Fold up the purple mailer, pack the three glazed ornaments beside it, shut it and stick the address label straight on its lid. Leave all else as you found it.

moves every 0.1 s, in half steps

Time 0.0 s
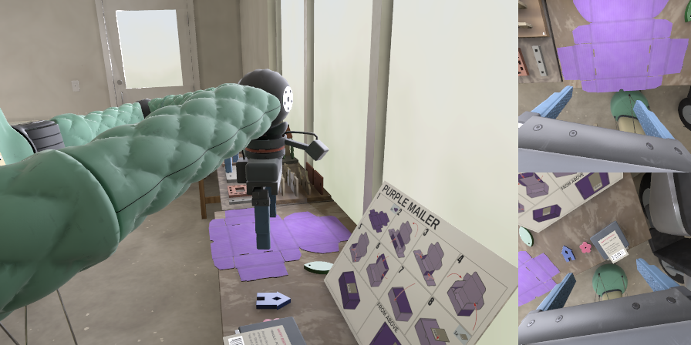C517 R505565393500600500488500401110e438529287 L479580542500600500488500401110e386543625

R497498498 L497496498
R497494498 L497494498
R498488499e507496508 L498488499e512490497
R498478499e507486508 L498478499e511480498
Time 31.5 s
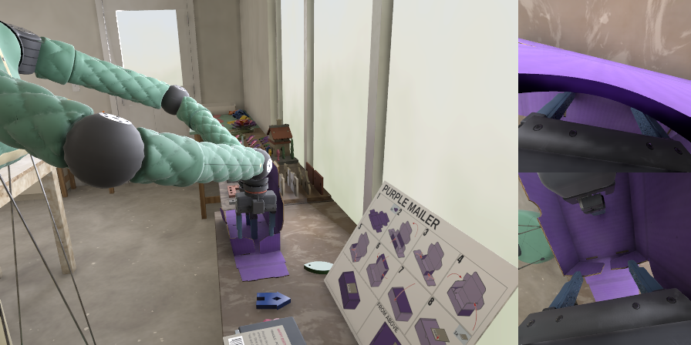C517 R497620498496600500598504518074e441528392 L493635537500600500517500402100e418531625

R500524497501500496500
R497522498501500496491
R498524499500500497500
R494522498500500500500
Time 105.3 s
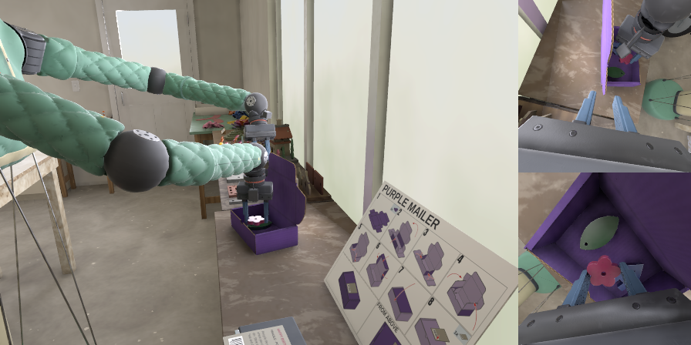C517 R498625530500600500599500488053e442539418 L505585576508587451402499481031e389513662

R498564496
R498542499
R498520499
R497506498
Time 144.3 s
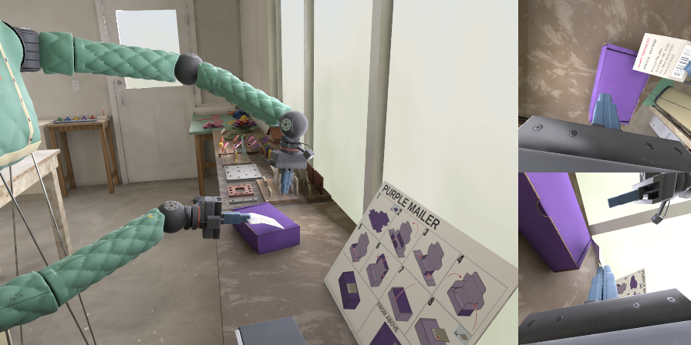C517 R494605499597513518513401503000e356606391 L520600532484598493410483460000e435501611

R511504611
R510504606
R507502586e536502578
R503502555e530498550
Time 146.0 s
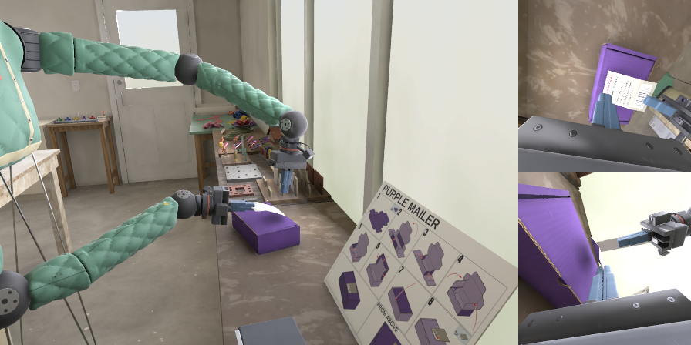C517 R496607522597513518513401503000e363609414 L520600532484598493410483460000e435501611

R500506497502500501500 L494508498501500498500
R500516497 L488520496502502497500
R498520496 L483532492505502494500
R495520496 L482538491504500491500e505520484
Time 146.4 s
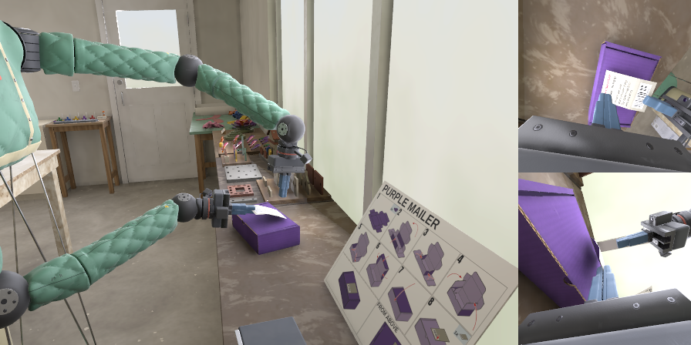C517 R497609522597514519514401502000e362609415 L519603532486599494409485461000e435503611

R494522495 L482544491504498491500e501520486
R491522496 L482544491506500489500e501526486
R489518494 L483542492506500489500e501528486
R491514496 L489536494504500491500e502522484
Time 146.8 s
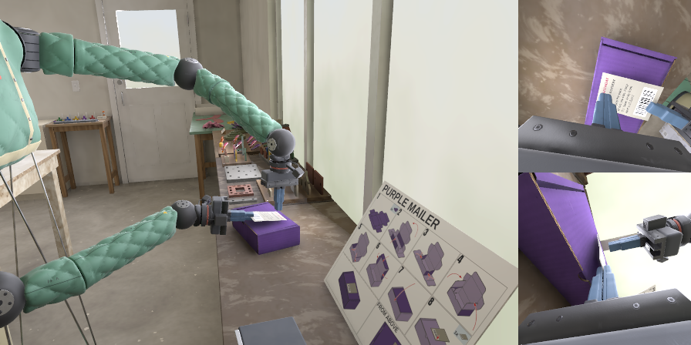C517 R495615521597514518514401502000e360610414 L515615530494600498409494460000e435506611

R495506496 L494526495504500491500
L495520496503500492500
L497512498502500494500
R498498499500500500510 L497508500
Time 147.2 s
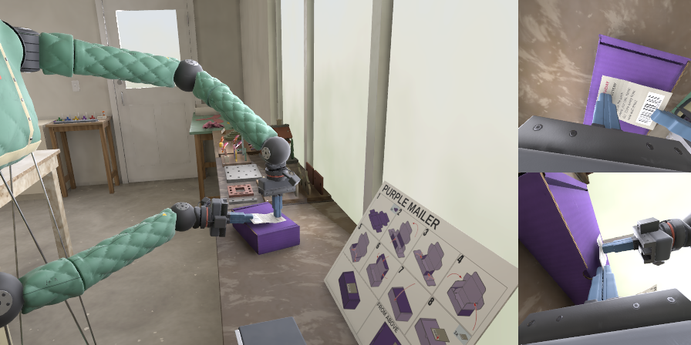C517 R495616521597514518514401502000e359610414 L514619530500600500408500460000e435507611

R498498499500500500509
hold
R498496499
R497496498
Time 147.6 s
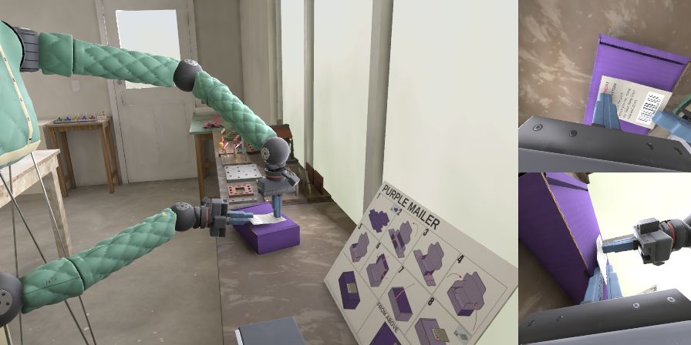C517 R495616521597514518514401503008e360610415 L514620530500600500408501460000e435507611

R489492494
R477490490 L497504500500500500512
R465490483 L497492500
R454488478500500503508 L494480498500500500530
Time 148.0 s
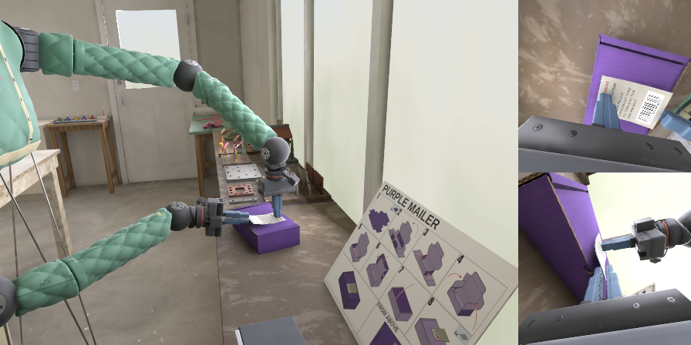C517 R491615520597514518514401503008e356610412 L514619530500600500408500460006e435507611

R443476469498500513500 L480472490
R438462463493500525520e500492447 L462472484500500500504
R453454449494500531500e522482439 L453478479e502492501
R476454436494500531512 L450488477e501496498
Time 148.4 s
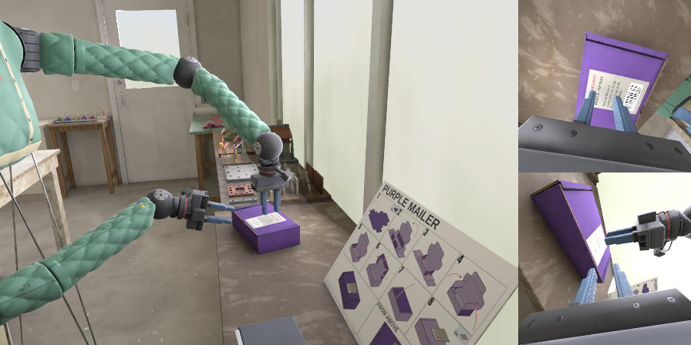C517 R479608511594530518530405506030e354609400 L508615527500600500408500460032e434504614

R497458428495500526500 L457500480e502506494
R511460423496500525512 L470514487500500503500
R517460422496500525500 L483518492498500506500
R514458425495500524506 L491518496496500509500
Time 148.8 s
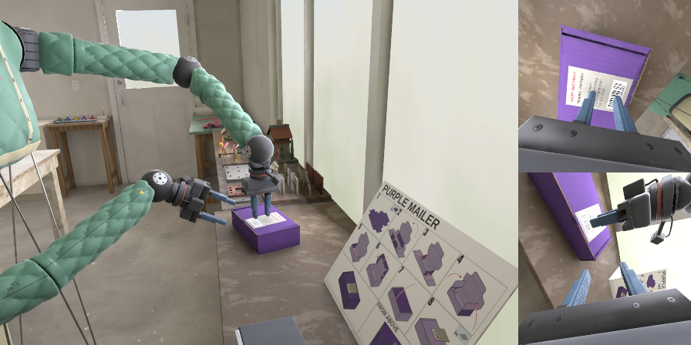C517 R480600495586548517548413509054e361602386 L501617524498600500408498460032e433505614

R509466439495500519500 L497516498497500508500
R506474456498500513500 L498512499
R501486478 L497508500501500498500
R499494492499500502500 L496506502502500494500
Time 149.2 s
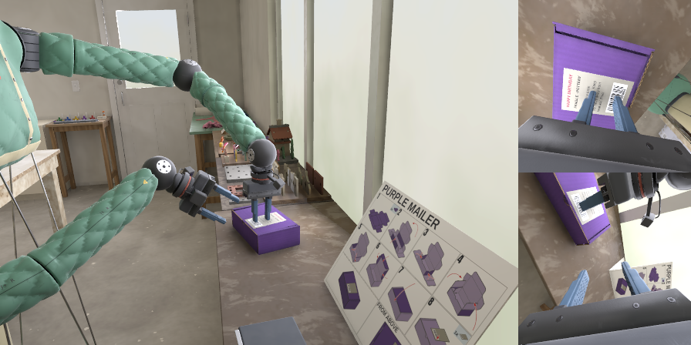C517 R482595485580557516556418511060e366597379 L501620524496600499409496460031e433507614

L496508502504500491500
L496508502507500488500
L496508502506500489500
L497506500502500494500
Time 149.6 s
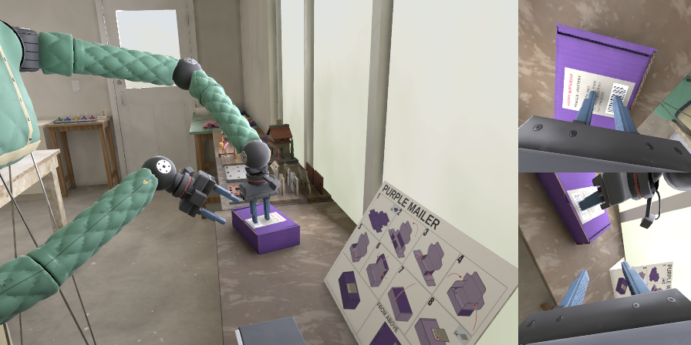C517 R482595485580558515557418511060e366597379 L501620524504600502409505460032e433506614

hold
L496506502501500498500
hold
hold
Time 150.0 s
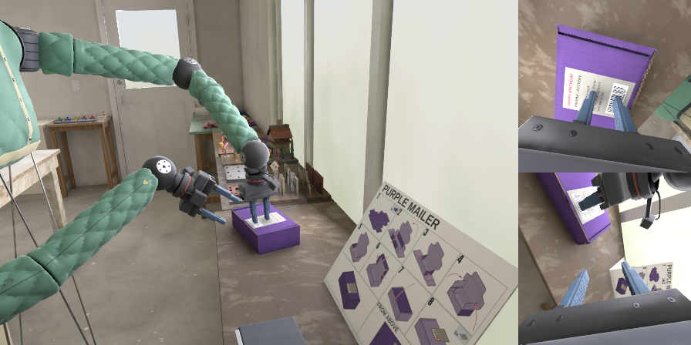C517 R482595485580558515557418511060e366597379 L501620524505600503409506460031e433506614

hold
hold
R499496502
R498498503
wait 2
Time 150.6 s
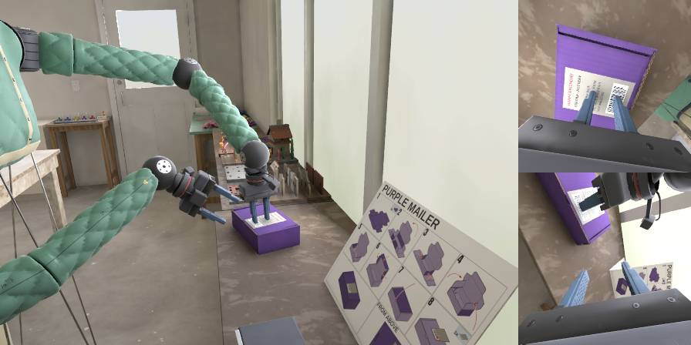C517 R482595486580558515557418511060e366597379 L501620524505600502409506460031e433506614

hold
L497484500e506492492
L495460504501500498503
L489432514
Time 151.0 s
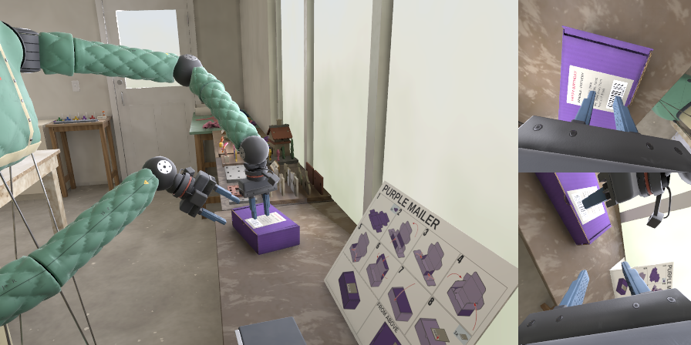C517 R482595486580558515557418511060e366598379 L501615525506600503409506460034e433503615

L475422529500500500510
L462426547e476458552
R497496500 L451442558500500500507
L452450564
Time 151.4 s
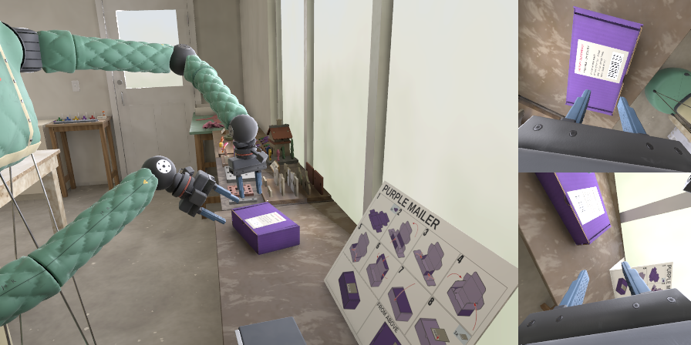C517 R482595486580558515556418511060e366598379 L492600535506600503409507460050e427493628

L452452564500500500507
L450452562
L451452561500500503503e456472554
L461462548
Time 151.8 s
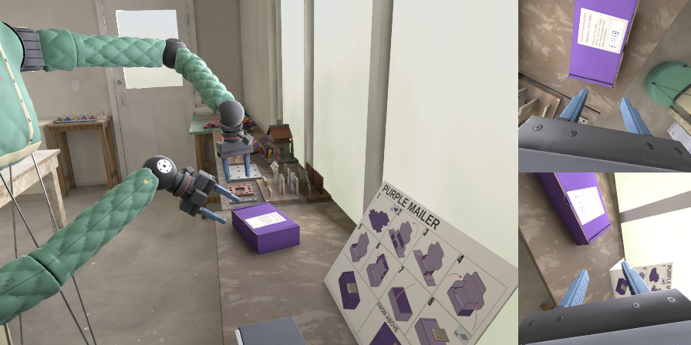C517 R482595486580558515557418511060e367598379 L483592548506600502409506460060e415486643

L473474532
L485486516
L494492505
hold
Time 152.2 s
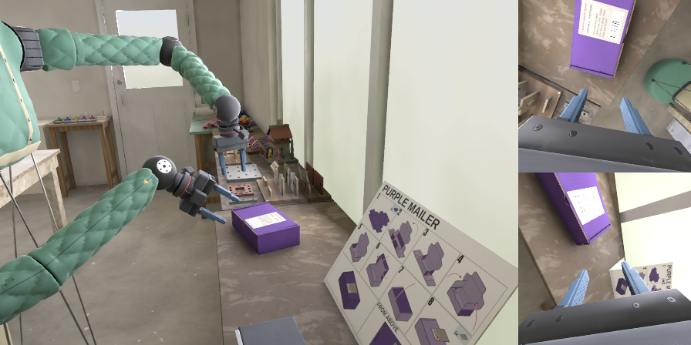C517 R482595486580558515557418511060e366598379 L480588553505600503409506460060e411484648

hold
hold
hold
hold
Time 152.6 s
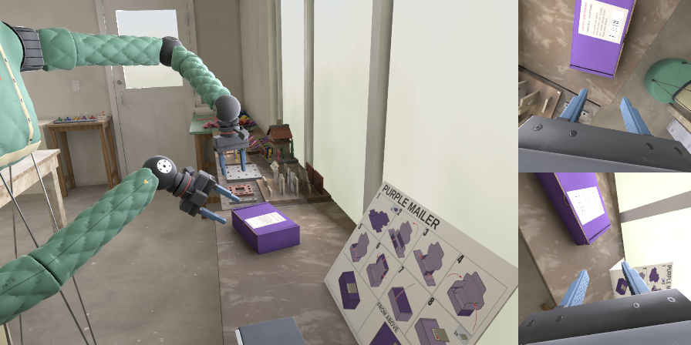C517 R482595486580558515557418511060e366598379 L479588553505600503409506460060e411484648

hold
hold
hold
hold
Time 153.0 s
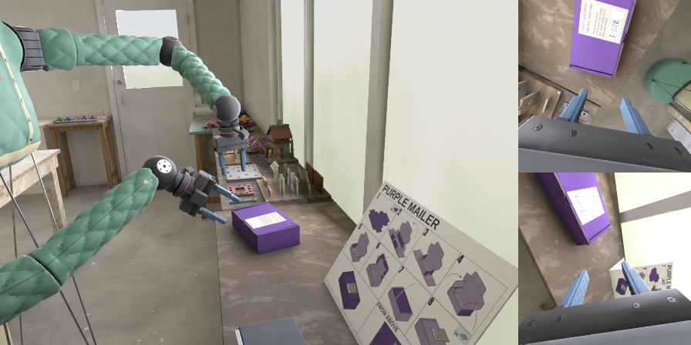C517 R482595486580558515557418511060e366598379 L480588553505600503409506460060e411484648

done
